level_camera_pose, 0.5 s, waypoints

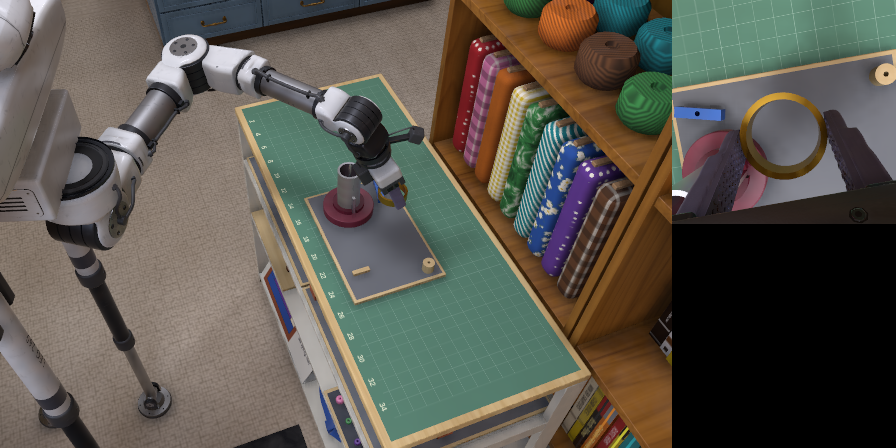R 116 953 905, 33 93 14, 41 -1 -91, 59. Camera 1093, 0 76 65, 100 -1 0
R529738476533593514541499409059

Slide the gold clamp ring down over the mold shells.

R511725491531594517549500413049
